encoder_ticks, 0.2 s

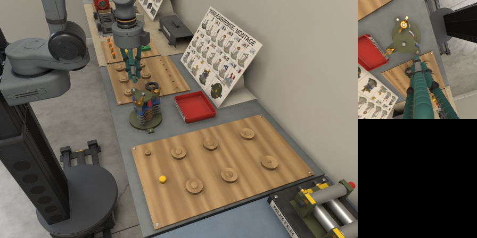R joints 32 -27 -5 144 -12 47 55, 383 -100 1014, 1 1 -100, -95 -30 -1, 18. Torso joints 796. Base. Camera 247 -908 1549, 27 68 -68, 94 -35 1
2412,1746,1988,3690,1916,2582,2669,18,796,0,0,2048

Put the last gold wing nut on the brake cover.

2467,1698,1999,3702,1911,2562,2681,0,795,0,0,2048
